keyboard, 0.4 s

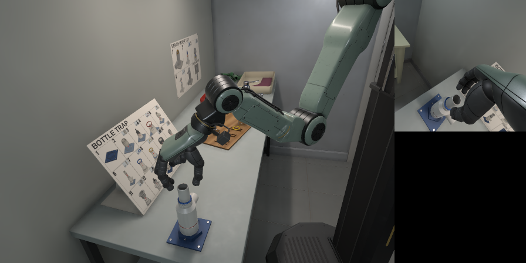R -79 413 502, 1 100 2, -100 1 1, 49, tips 19 22 148, 31 90 150, 8 91 150, -14 50 72. Base. Camera 617, -5 47 88, 100 10 0

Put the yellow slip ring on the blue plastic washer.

> r10 z2 ring 1 -1 6
